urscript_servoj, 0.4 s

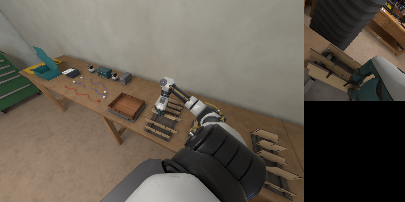R joints 8 52 95 90 -109 -96, 332 -409 104, 0 -1 -100, -33 94 -1, 0, tips 15 39 124, 24 52 126, 7 54 125, -10 40 61, -21 39 55. Torso joints 451. Base. Head -42 46. Camera 50 -59 704, 52 -46 -73, -66 -75 0
servoj([0.1467, 0.9127, 1.6525, 1.5658, -1.8958, -1.6733])
rq_move(255)
set_thumb([0.015, 0.039, 0.124])
set_index([0.024, 0.052, 0.126])
set_middle([0.007, 0.054, 0.125])
set_ring([-0.010, 0.040, 0.061])
set_little([-0.021, 0.039, 0.055])
set_torso([0.451])
set_base([0.000, 0.000, 0.0000])
set_head([-0.7249, 0.8084])

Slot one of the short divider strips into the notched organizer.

servoj([0.2596, 0.8237, 1.5963, 1.4948, -1.8133, -1.4261])
set_thumb([0.017, 0.054, 0.119])
set_index([0.022, 0.044, 0.123])
set_middle([0.006, 0.047, 0.122])
set_ring([-0.010, 0.041, 0.057])
set_little([-0.021, 0.041, 0.052])
set_base([0.000, 0.000, 0.0001])
set_head([-0.7237, 0.8084])
